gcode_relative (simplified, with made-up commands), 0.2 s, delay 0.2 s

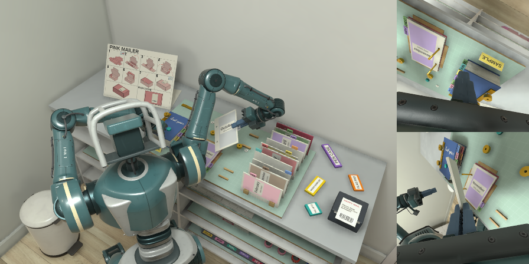R 168 -505 223, 50 57 -65, -16 -68 -72, 3. L 331 -222 147, 9 -41 -91, 76 62 -20, 0. Base. Camera -722 157 1233, 64 -34 -69, -47 -88 1

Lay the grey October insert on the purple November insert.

T1 G91 G1 X8.2 Y18.0 Z-18.7 A5.8 B-1.3 C-6.1 S0.0
